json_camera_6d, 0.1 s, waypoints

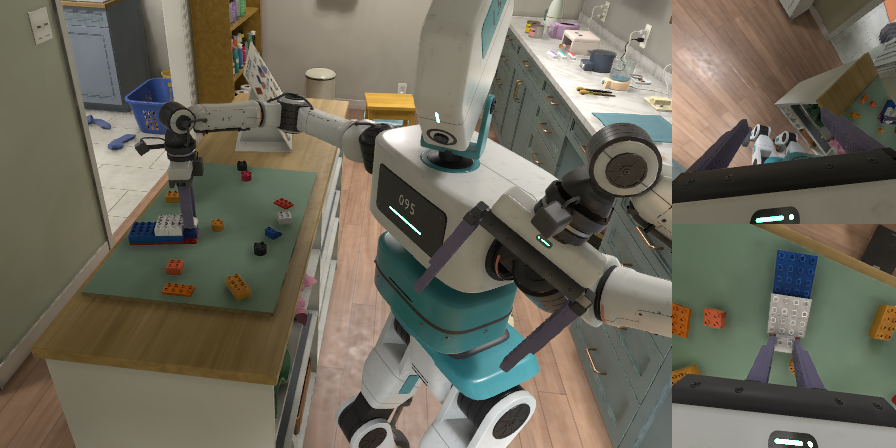R -359 -14 1308, -4 85 53, -10 -53 84, 30. L 162 119 663, -47 71 53, -72 -65 24, 128. Base. Camera 770, 4 -84 -53
{"right": {"position": [-0.359, -0.014, 1.308], "rotation": [-0.994, 0.022, -0.103, -0.099, -0.529, 0.843], "gripper": 0.030}, "left": {"position": [0.162, 0.119, 0.663], "rotation": [-0.519, 0.265, -0.812, -0.717, -0.653, 0.245], "gripper": 0.128}, "base": [0.000, 0.000, 0.000]}

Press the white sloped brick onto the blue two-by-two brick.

{"right": {"position": [-0.360, -0.008, 1.312], "rotation": [-0.993, 0.027, -0.111, -0.108, -0.530, 0.841], "gripper": 0.020}, "left": {"position": [0.162, 0.119, 0.663], "rotation": [-0.532, 0.259, -0.806, -0.710, -0.655, 0.258], "gripper": 0.128}, "base": [-0.001, 0.000, 0.000]}
